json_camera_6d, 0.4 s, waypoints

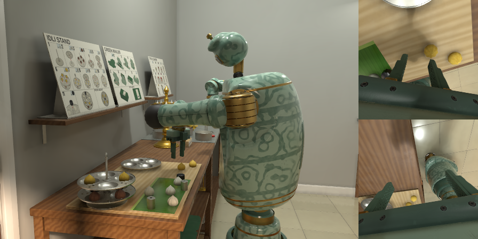R 182 20 1730, -4 100 -3, 99 4 -13, 110. L -7 164 1427, -3 99 16, 71 -9 70, 44. Base. Camera 448, 1 -99 -14
{"right": {"position": [0.182, 0.020, 1.730], "rotation": [0.127, 0.032, 0.991, 0.991, 0.039, -0.128], "gripper": 0.110}, "left": {"position": [-0.007, 0.164, 1.427], "rotation": [-0.705, -0.133, 0.697, 0.709, -0.086, 0.700], "gripper": 0.044}, "base": [0.000, 0.000, 0.000]}

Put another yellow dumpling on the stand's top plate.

{"right": {"position": [0.182, 0.020, 1.730], "rotation": [0.127, 0.033, 0.991, 0.991, 0.040, -0.128], "gripper": 0.110}, "left": {"position": [0.020, 0.183, 1.456], "rotation": [-0.671, -0.143, 0.727, 0.741, -0.088, 0.666], "gripper": 0.047}, "base": [0.000, 0.000, 0.000]}
